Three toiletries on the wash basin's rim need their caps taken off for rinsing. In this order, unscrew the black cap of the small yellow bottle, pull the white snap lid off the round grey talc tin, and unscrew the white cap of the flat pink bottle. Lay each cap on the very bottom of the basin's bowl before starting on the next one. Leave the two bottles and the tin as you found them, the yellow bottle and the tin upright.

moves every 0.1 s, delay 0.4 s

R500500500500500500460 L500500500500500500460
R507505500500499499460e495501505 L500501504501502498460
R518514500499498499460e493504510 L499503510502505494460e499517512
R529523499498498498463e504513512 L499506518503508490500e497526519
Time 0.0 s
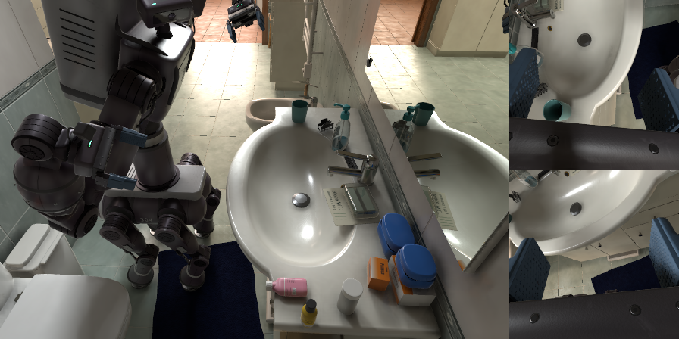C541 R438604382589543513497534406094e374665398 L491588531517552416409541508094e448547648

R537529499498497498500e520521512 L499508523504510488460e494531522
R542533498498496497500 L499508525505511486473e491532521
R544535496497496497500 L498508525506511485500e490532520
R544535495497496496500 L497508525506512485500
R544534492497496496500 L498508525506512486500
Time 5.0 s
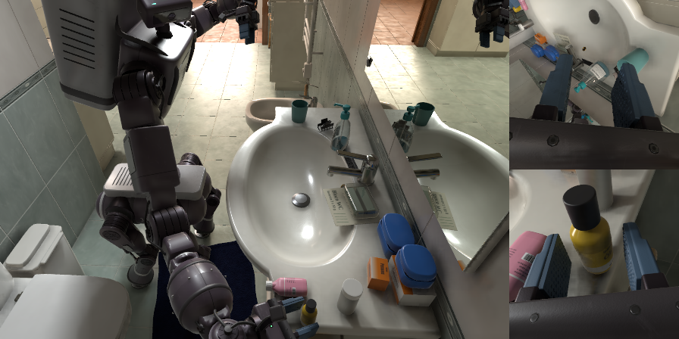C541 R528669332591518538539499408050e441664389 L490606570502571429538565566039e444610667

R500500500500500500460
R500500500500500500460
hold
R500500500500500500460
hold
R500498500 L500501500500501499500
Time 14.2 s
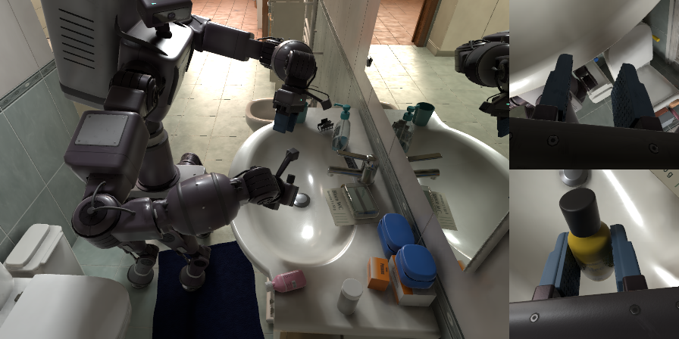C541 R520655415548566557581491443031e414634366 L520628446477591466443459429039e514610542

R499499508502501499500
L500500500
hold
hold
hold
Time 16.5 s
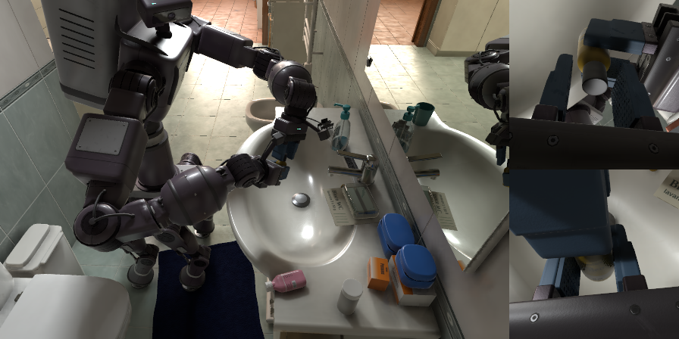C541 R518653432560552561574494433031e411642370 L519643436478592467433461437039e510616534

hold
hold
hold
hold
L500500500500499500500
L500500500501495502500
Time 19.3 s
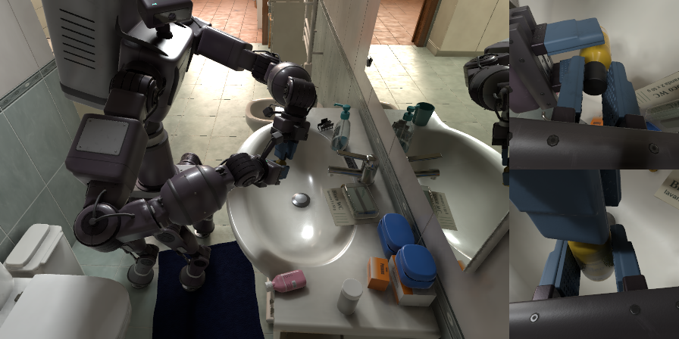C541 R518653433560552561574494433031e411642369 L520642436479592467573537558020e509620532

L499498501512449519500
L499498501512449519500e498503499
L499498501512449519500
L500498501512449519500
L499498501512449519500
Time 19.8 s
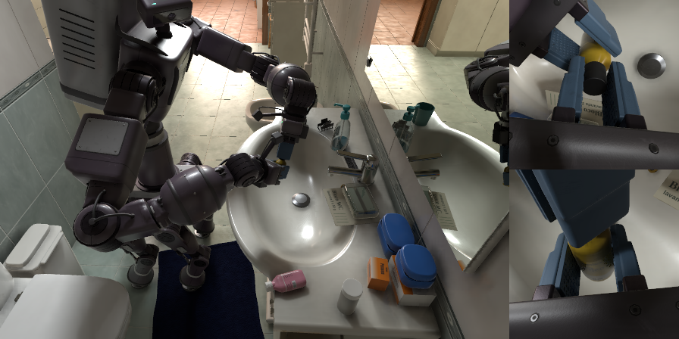C541 R518653433560552561574493433031e411642370 L520642436479592467487531594020e507622532

L500498500512449519500e498503498
L499498500512452518500
L500499500508468511500
R500500500500499501500
hold
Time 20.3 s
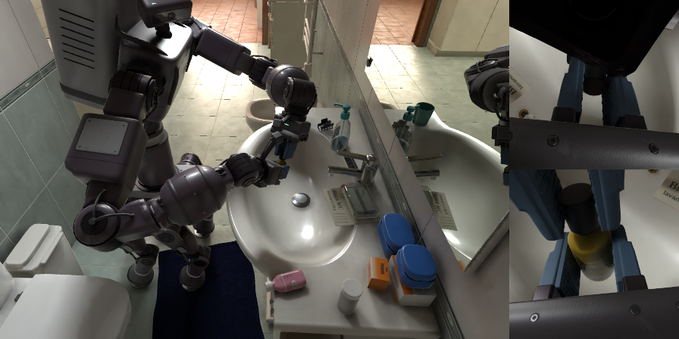C541 R518653432560552561573493432031e411642370 L520642436478592467413497549020e506624531

L500500500500500500500
L500500500
L501495502
L504486505
L506480509500503499500
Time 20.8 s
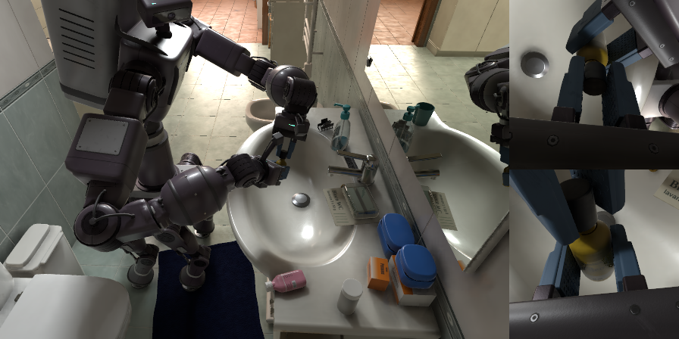C541 R518653432560552561574494433031e411642370 L520642436478592467403482514020e506624531

L506481510501508496500
R500500498 L505488510501513494500
R501500494 L505495508501516493500
R502500485501502499500 L505502508501517493500
R504501472502503498500 L504507508502518493500
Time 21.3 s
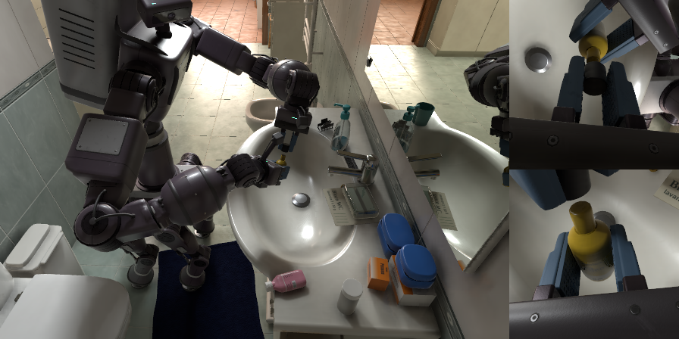C541 R518653432560552561574494433031e411642370 L521635439479592468403484518020e508621532

R505502458503504496500e484511507 L503511508502518493500
R507502448504505496500 L503515507502517493500
R507503444505506496500 L503520507502517494500
R508503443504506495500 L502524507502518494500
R507504442504506495500 L502528507502518494500
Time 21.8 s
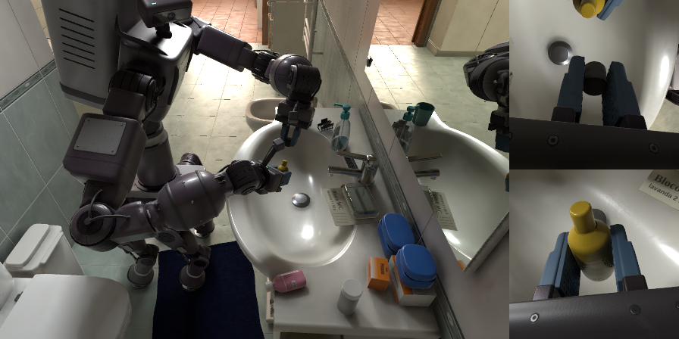C541 R519653422563549560572494431031e407643371 L523636443482596476411495546020e509618533

R507504442504507495500 L502533506502518495500
R506503442505507495500 L502537506502517495500e499511504
R506504442505506495500 L501542506502517495500e498513504
R505504442505506495500 L501545506503518495500e497514503
R505505442504506495500 L501550506503518496500e494517501
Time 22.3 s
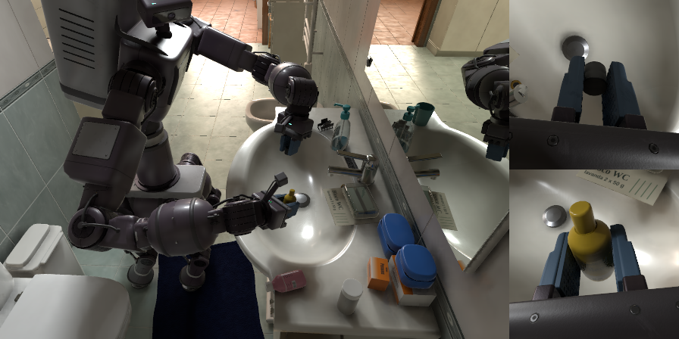C541 R523655393572539557564494423031e403650375 L525649447487598485429501571020e509622535

R505505442504507495500 L500552505503517496500e493518499
R505505443505506495500 L500553505502516496500e491518498
R503506443505506495500 L500554504502515497500e490518496
R503506442505506495500 L500554503502514497500
R503511448505506495500 L500551502502511498500
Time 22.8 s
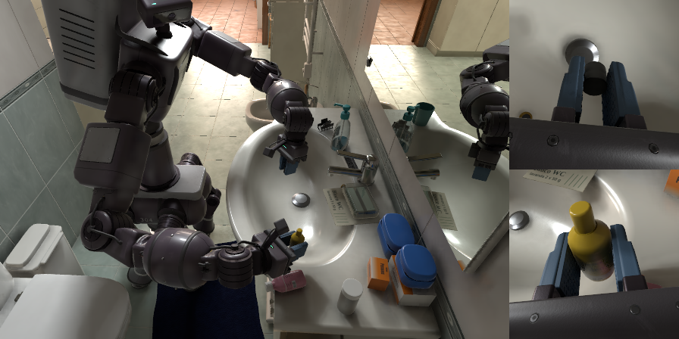C541 R525657363581527552555496416031e410655377 L525672450491599493454502589020e507630536

R502517459504505496500 L499545502501507499500
R501522474502504498500 L500536501501503499500
R501522488 L500527500
R501517497 L500516500
hold
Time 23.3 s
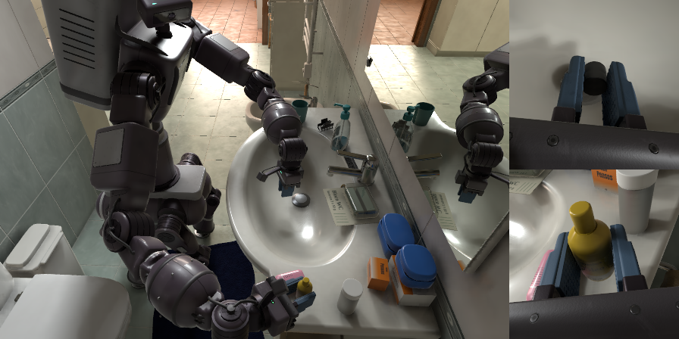C541 R526662337588515546546499411031e423654377 L525699452494600498474500597020e501639533

L500502500
hold
hold
hold
L500500500
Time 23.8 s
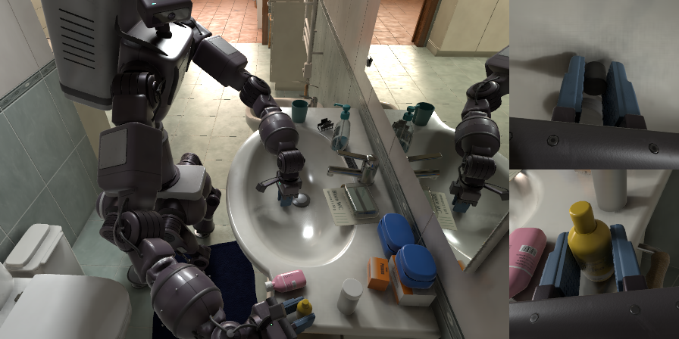C541 R526669334588515544545499411031e427655378 L525707452495600499475500597020e498642531

L500501500
L500503500
L500503500
R500500500 L500500500
hold
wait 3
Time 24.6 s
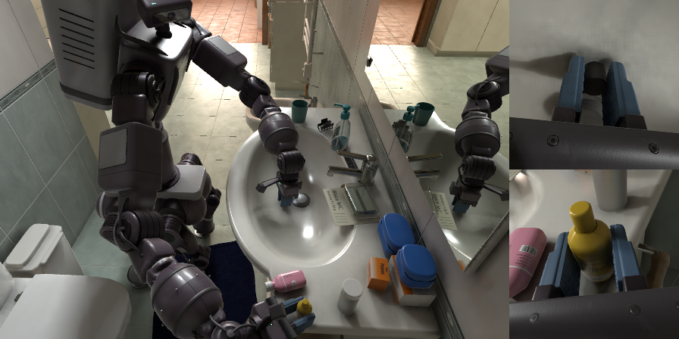C541 R526669334588515544545499411031e427655378 L525707452495600499475500597020e497642530

hold
hold
R500501500
hold
R500503500
hold
R500500500
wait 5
R500500500500500500515 L500500500500500500510
L500500500500500500508
hold
hold
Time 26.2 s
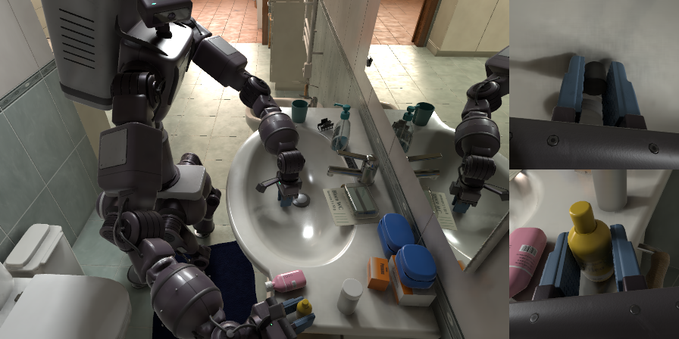C541 R526669334588515544545499411031e427655378 L525707452495600499475500597020e497642531

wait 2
R498499499 L500498500
R487494493 L500488500
R476486489500501501522 L500477501500500500532
R477473495500505504500 L500466501499500501500
R487462508500510508500 L499462504498499503500
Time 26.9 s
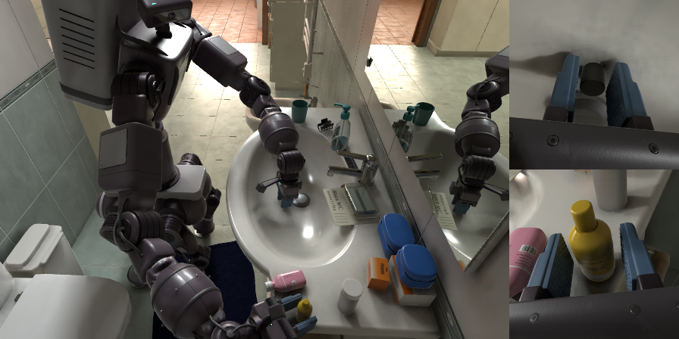C541 R526669334588515544545499411046e427655378 L525707452495600499475500597028e498642531

R501457520500514510500 L500458508496497506500
R510459526501516511500 L498459512494495509500e516493525
R516464526502517511500 L499460511493494512500
R516470524502518511500 L499462509492494512500
R514478519501517509500e486444480 L499465506493495512500
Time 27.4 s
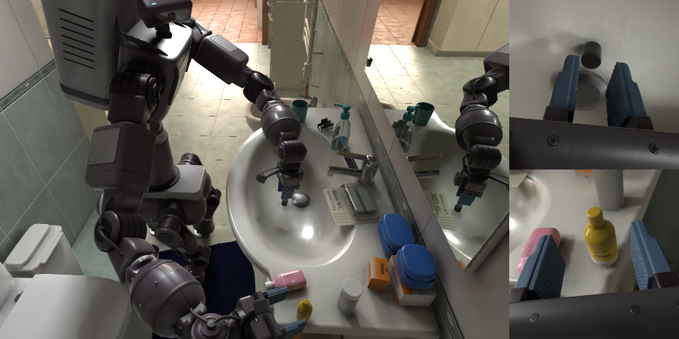C541 R518657333591522536536502407068e409650374 L525693453492600497474501596035e503638537

R512483516501515508500 L499468504493496511500
R511489511501514507500 L500471501494496510500
R510492509501512506500 L500475499495497509500
R508496509501511506500e510459494 L500477498496497508500
R508498508501511506500e509488498 L501478497496497508500
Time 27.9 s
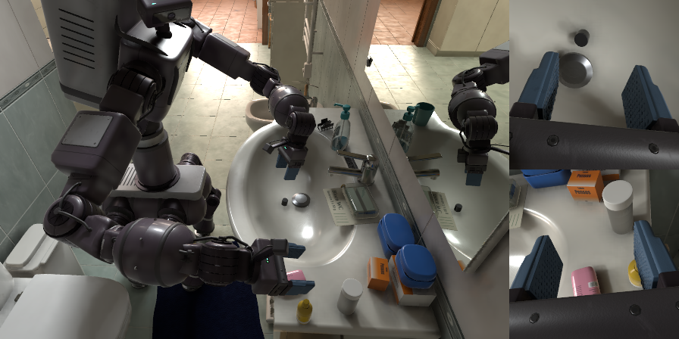C541 R525642345592538509507507400068e399625365 L524673457475595483464507593060e508636546

R510501505501514506500 L501473494495496509500
R512503504501517507500 L501467492494495511500
R513508503500519507500 L502463488494495513500
R513513501500520507500 L502463486494495514500
R513520498500521506500 L503463482493496514500
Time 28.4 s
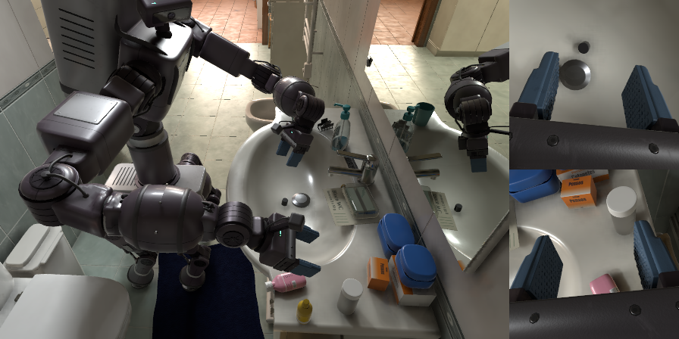C541 R530639350587548491485508401068e404608361 L524660456462588473457509590060e509635547

R513524496500521506500e532513502 L504463480493496514500
R512531493499520506500e532513503 L504465477494496513500
R511534490499519506500 L502468476495496512500
R512535488499515504500 L498482479496497509500
R515528487499509502500 L495494483498498505500
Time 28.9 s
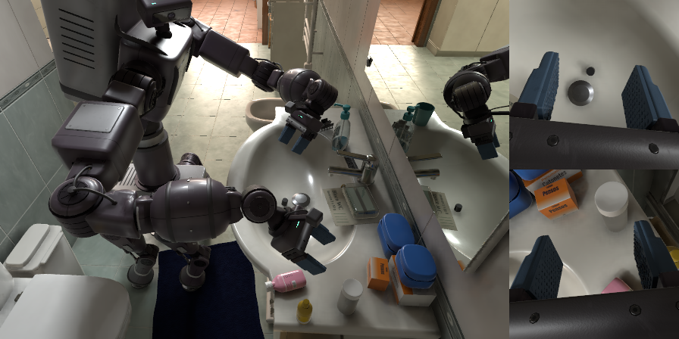C541 R536645350574557464453505412068e417618362 L526642450446574460448509585060e508629539

R511517491 L494501491499499502500
R504506496500501501500 L497500497
hold
hold
R500501500
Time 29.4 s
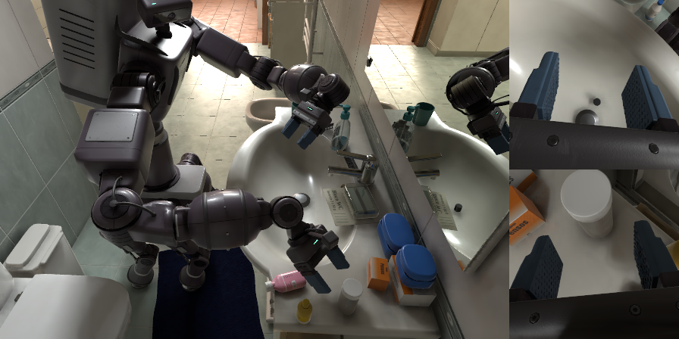C541 R543661345558561446432500427068e430629365 L525632439438562452443506582060e506623531

hold
R501500500
R505504496 L500500500
R510510491
R513514488
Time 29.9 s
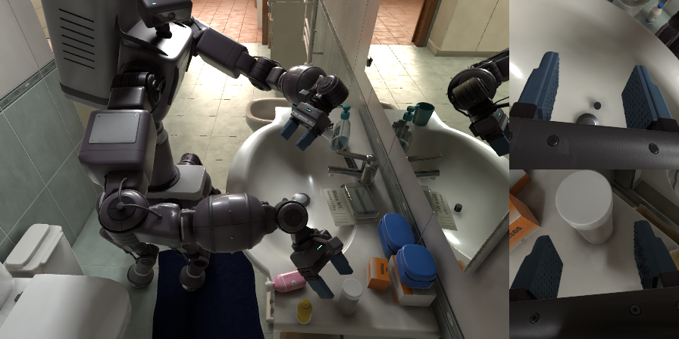C541 R543661344557562446432499427068e430629366 L525632439438562452443506582060e506624531

R514513488
R511510490
R508508493
R504505496
hold
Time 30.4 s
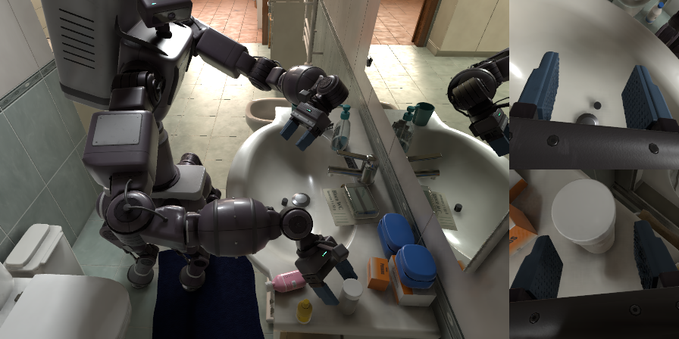C541 R547665341557562446432499427068e435632367 L525632439438562452443506582060e506624531

hold
R499500500500500500460
R500500500500500500460
R500500500500500500460
R500500500
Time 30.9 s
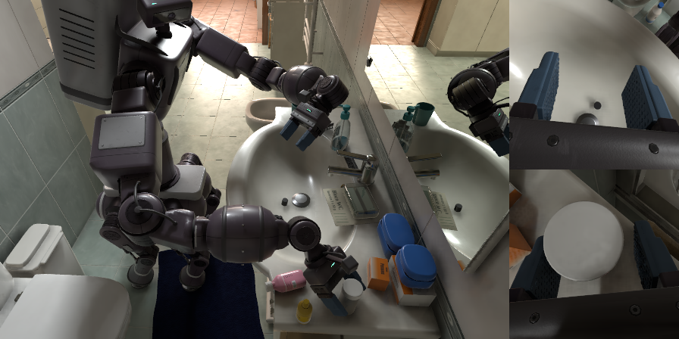C541 R550668338557562446432499427068e437633369 L525632439438562452443506582060e506624531

hold
R500500500500500500460
R500500500500500500460
R500500500500500500490
R500499500500500500490
R500489501500500500490
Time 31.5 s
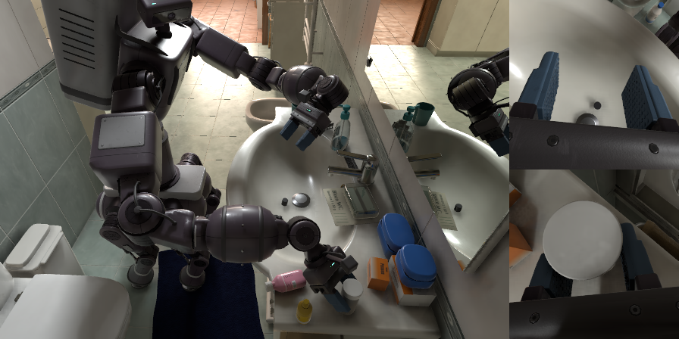C541 R550668338557562446432499427039e437633369 L525632439438562452443506582060e506624531

R499478503500499500500
R495477519500493501500
R490485538500487503500
R487492552501483504500e481481491
R486494557501482505500e482480492
R485496558501481504500e484482493
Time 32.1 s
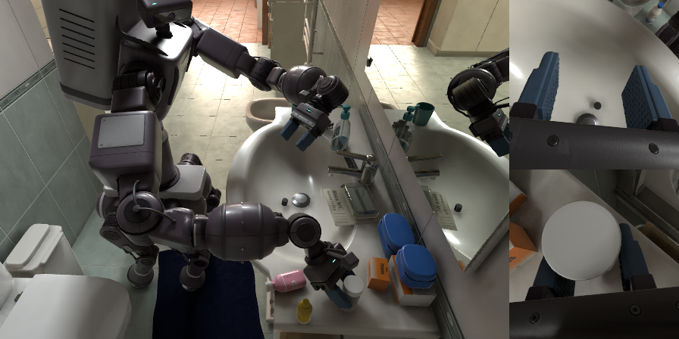C541 R550662339558562446433499426039e435630367 L525632439438562452443506582060e506624531

R484496558501480503500e486485495
R484497558501480503500e487485495
R484495558501480502500e489485496
R483495558500480501500e492486497
R483495558500480501500
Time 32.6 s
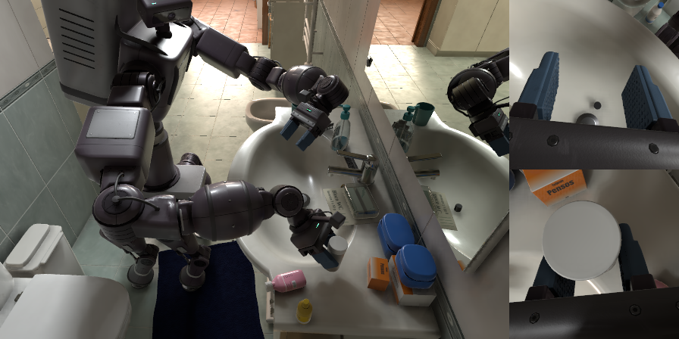C541 R543658365567566465457496410039e427621363 L525632439438562452443506582060e506624531

R483494557500480500500
R482495558500480499500
R482494557500480499500e500494499
R481494557500480498500e502494499
R482493556500480498500
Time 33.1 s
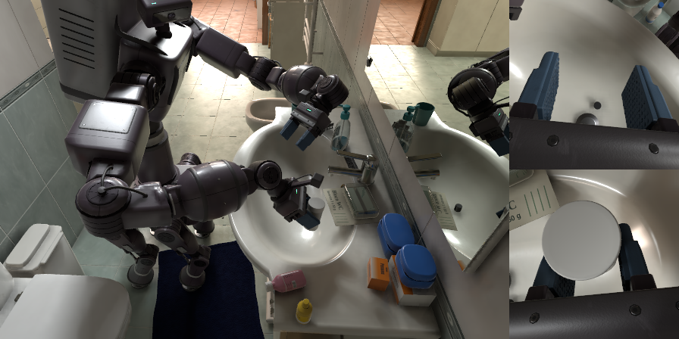C541 R535656394573568489490495401039e423615362 L525632439438562452443506582060e506623531

R482494554500481497500
R485494545500484497500
R487495535500488497500e506504501
R493497521500493499500
hold
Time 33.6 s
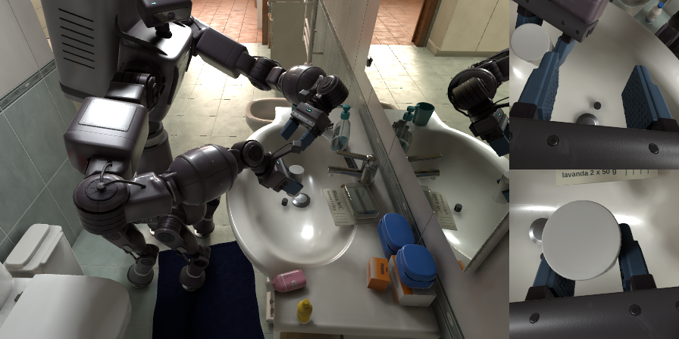C541 R526653423574566514524494403039e425615362 L525632439438562452443506582060e506624531

hold
hold
hold
R500500500 L496506498
L491511496
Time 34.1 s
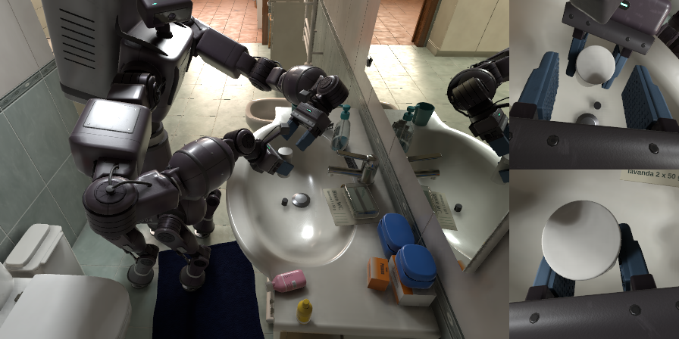C541 R521652435573564525538493408039e427616362 L525632439438562452443506582060e506624531

L488514494e497509501
L489512494
L491509495
L493507496
L497504497
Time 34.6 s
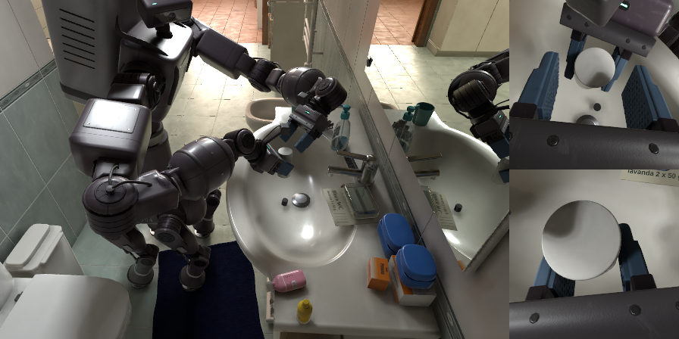C541 R521652435573564525537493408039e427616362 L523635438438562452443506582060e505627531

L499502499
hold
L500500501500500500460
L500500500500500500460
L500500500500500500460
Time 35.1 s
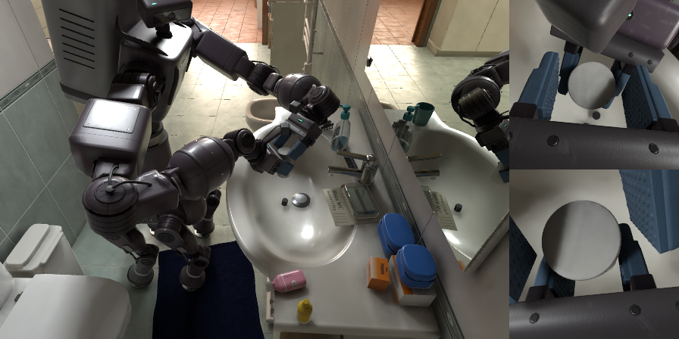C541 R521652435573564525537493408039e427616362 L519638436438562452443506582060e504628530

hold
hold
L500500500500500500460
L500500500500500500490
L500500500500500500490
L500500500500500500490
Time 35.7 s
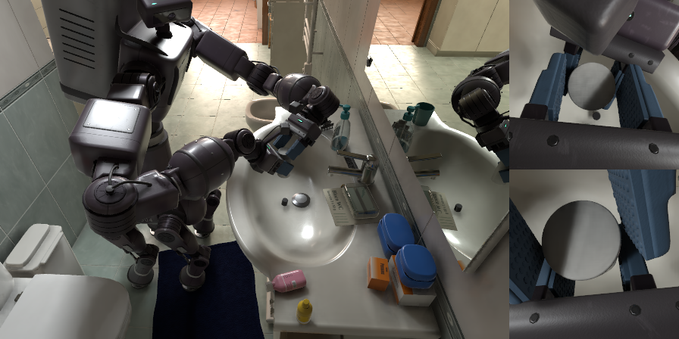C541 R521652435573564525538493408039e427616362 L519638436438562452443506582042e504628531

Le504494504
Le508488508
Le510485509
Le510484508
Le509483508
L500500501e508482507
L500498501e507485506
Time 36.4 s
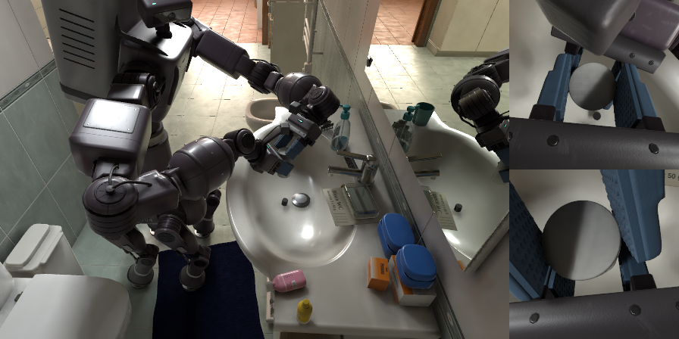C541 R521652435573564525538493408039e427616362 L519638436438562452443506582041e507625533

L500494501e505489504
L500490501
L500485501
L500484502
L500486501
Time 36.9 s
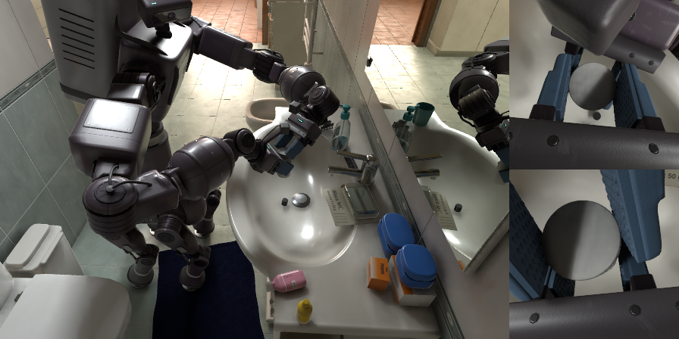C541 R521652435573564525538493408039e427616362 L519638436438562451442506582041e511617536

L501485503
L501482506500499500500
R500500499 L504488513501496500500
R501500496500501500500 L508503521502492499500
R505502488500504501500 L511521525503489499500
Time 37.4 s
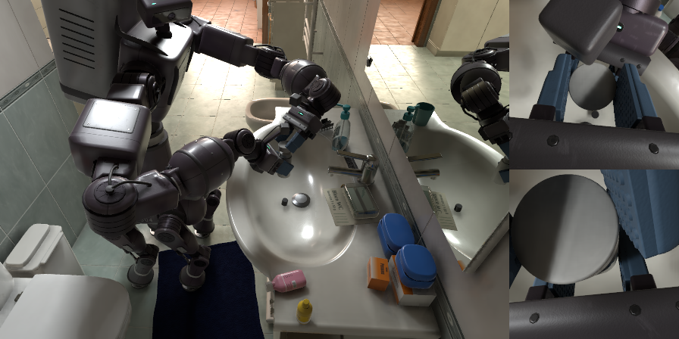C541 R521652435573564525537493408039e427616362 L519631437438562452442506582041e512614536

R509503476500508502500 L511532522503488500500
R513504462500513502500 L510538516503489500500e503518527
R517505451500517502500 L509541510503489500500
R519506445501519502500e494496499 L509541506503490499500
R519507443501520502500 L508543501502491499500
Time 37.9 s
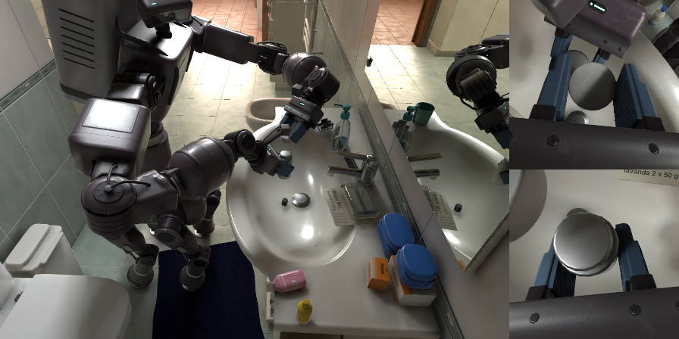C541 R523652432573565522534493406039e426615362 L522632445445564446433505574041e516618550

R519505442500520502500 L509543497502492499500
R518506443500520501500e501506501 L507543495502492500500
R518505443500520500500 L507542494501492500500
R517505442500520500500 L506542492501493500500
R517504442500520499500 L506542491501493500500
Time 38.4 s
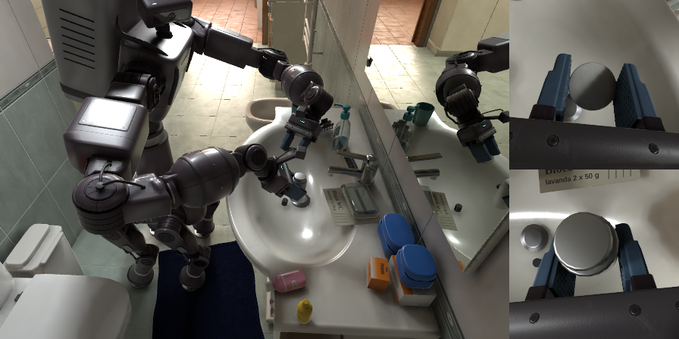C541 R531655406574567501505496400039e423614362 L527653449455567440421502562041e514628555

R517504442500520498500e509513503 L506541489501494499500
R516505443499520498500e512513504 L506542489501494499500
R516504443499520497500e514514505 L505541488501494500500
R516504442499520497500 L504541488501495500500
R516504442499519496500 L504540489500496500500
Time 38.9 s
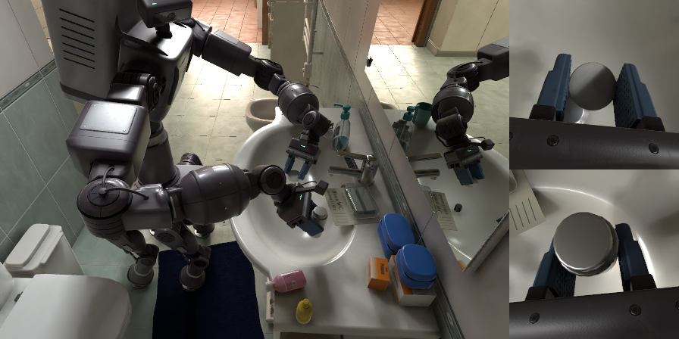C541 R540657377570568476471496404039e425619363 L530675445462568437414500551041e509637550

R515507448499518496500 L503537492500497500500
R511515458499514496500 L502532497
R507520473499510497500 L501525499
R503522487 L500519500
R501517497 L499513499
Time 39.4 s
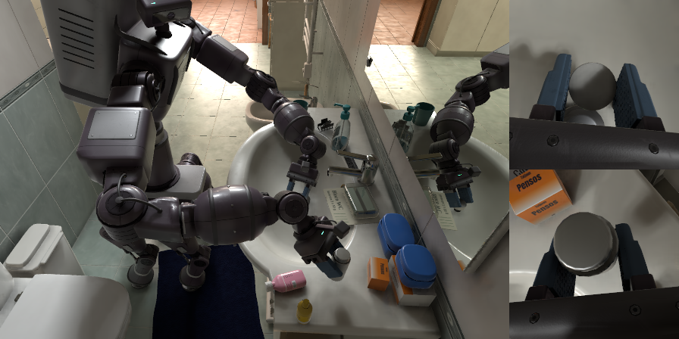C541 R548660348561564453441498419039e434627366 L533696440468568435410500544041e500644538

R500509501
hold
L500502500
hold
R500501500500500500500 L500500500
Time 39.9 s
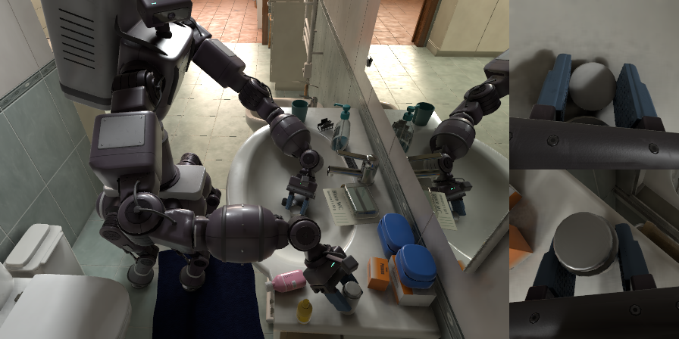C541 R550668338557561446431499427039e437633369 L533706439468569434410500543041e496646533

hold
hold
hold
R500500500
hold
hold
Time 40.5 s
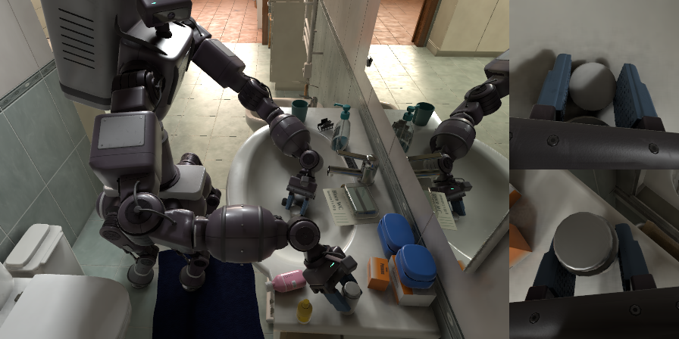C541 R550668338557561446432499427039e437634369 L533706439468569434410500543041e496646533

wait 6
R500500500500500500515 L500500500500500500510
L500500500500500500509
hold
hold
hold
hold
R498497502 L500495500
R492489508 L500482500
R487480513500499501510 L498469502500500498490
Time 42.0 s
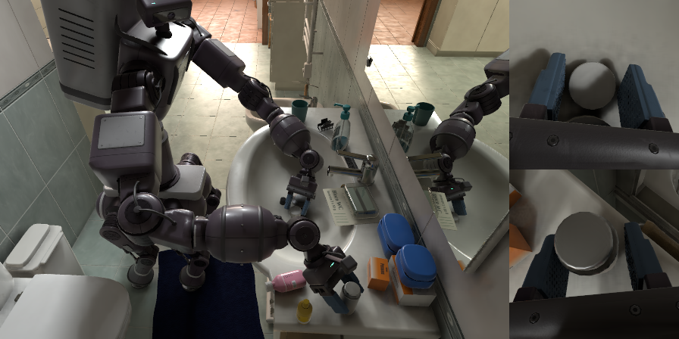C541 R550668338557561446432499427054e437633369 L533705439469569435410500543050e496646533

R484473514500496504500 L493462506502502495500
R485472513501494507500 L487461511503503492500
R487474510502491510500 L481462514504505488500e525480538
R488477508502489512500 L475464519505507485500
R489480506502487513500 L473463519506509483500
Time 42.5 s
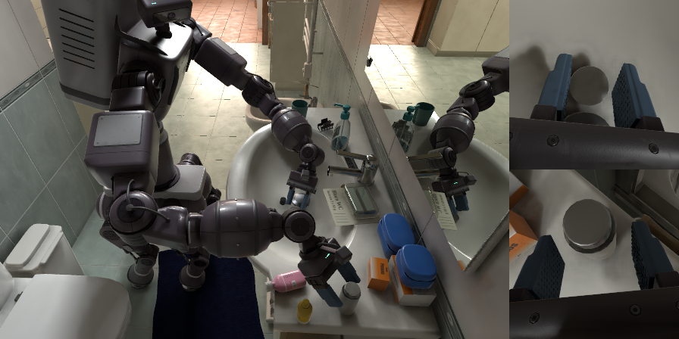C541 R546661342557562447433498426064e432628366 L532695440470570435410502544040e502644541

R488484506503486514500 L474461518507509483500
R487487506503485513500 L476459515508510483500
R486489505503485512500 L477458514509510483500
R485493505503485512500 L478455511509511483500e513452498
R485496504504485511500 L480452509509511484500e510449493
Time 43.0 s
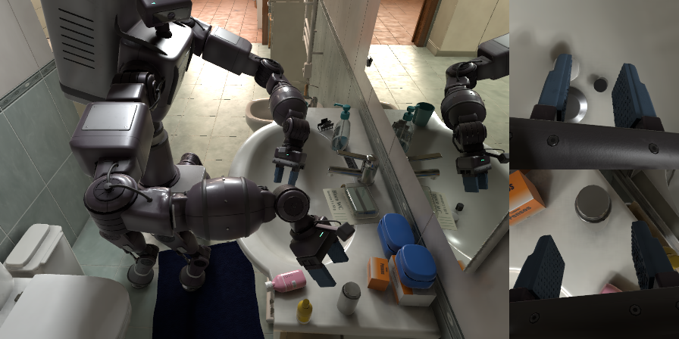C541 R540650347553575460450489414064e428611362 L521676448483582445419520555040e513631558

R484500505504485511500 L482450507510511485500e506448489
R482502505504484510500 L482448505511511485500e502448485
R481506505504484510500 L484445503512511485500e499447481
R480509504505484509500 L486444501512511486500e495447479
R481513504505484509500 L488443499512511487500e491447478
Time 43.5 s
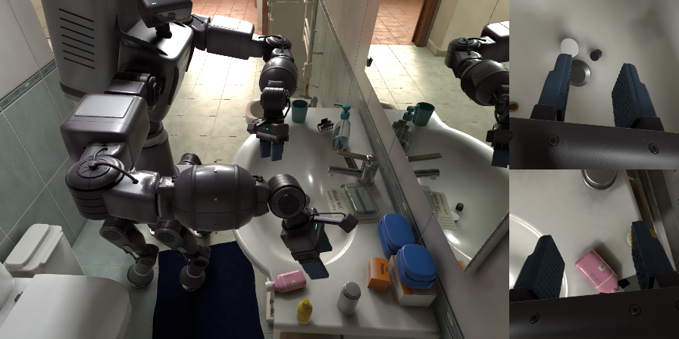C541 R532646349545587477477487404064e425600361 L510653454500592461437530572040e519608557

R479515504505484508500 L488442497512511488500e487447478
R478518504505484508500 L490442496512510488500
R479522503505484507500 L493445494512510489500
R487525503504487505500 L496461494510508492500
R494527503503492503500 L499480495507505495500
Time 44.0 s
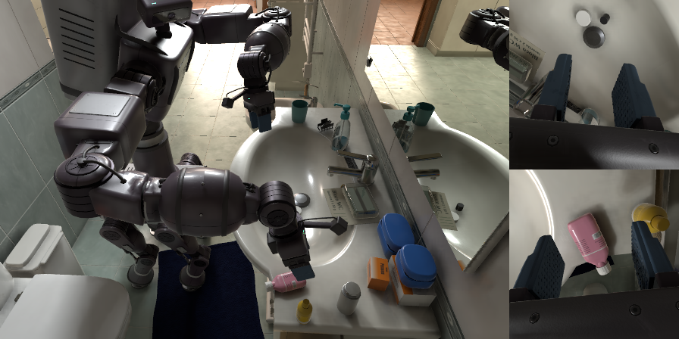C541 R522651352534594496507493400064e420600361 L503624454517596478460527588040e516581547

R500519502 L502494497503503497500
hold
hold
L499500500
hold
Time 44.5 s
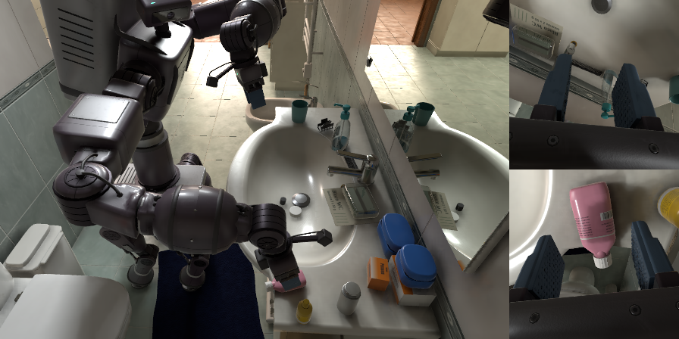C541 R516663353526596507525500403064e419607361 L501607452527596490474517595040e510567539

hold
R502508500
R505516501500499500500
R507522501
R507520501500499500500
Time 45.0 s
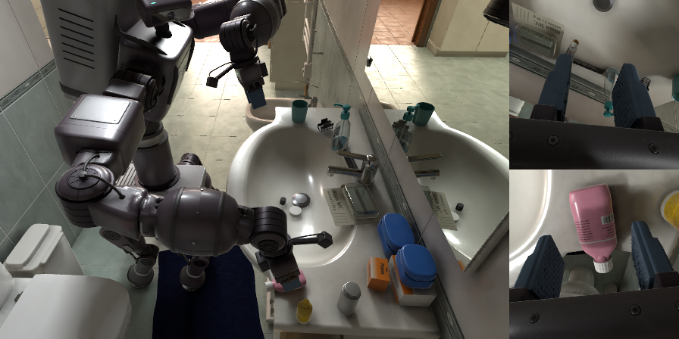C541 R517663353526596507525500403064e419607361 L501607451527596489474518595040e510567539

R504516501
R503511501
hold
R501503500
hold
